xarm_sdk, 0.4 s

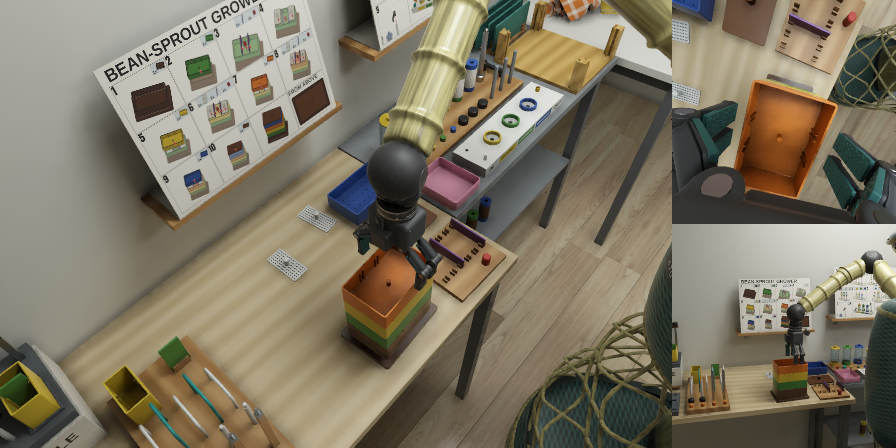R 618 16 991, 0 0 -100, -90 43 0, 112. Base. Camera 518 550 1767, 23 -59 -77, -96 -26 -8
arm.set_servo_cartesian([618.4, 15.8, 991.0, 180.0, 0.1, -115.7])
arm.set_gripper_position(848)
base.move(0.0, 0.0, 0.0)

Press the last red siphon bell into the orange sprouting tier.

arm.set_servo_cartesian([618.2, 15.5, 1002.4, 179.9, 0.0, -115.7])
base.move(0.1, 0.0, 0.0)
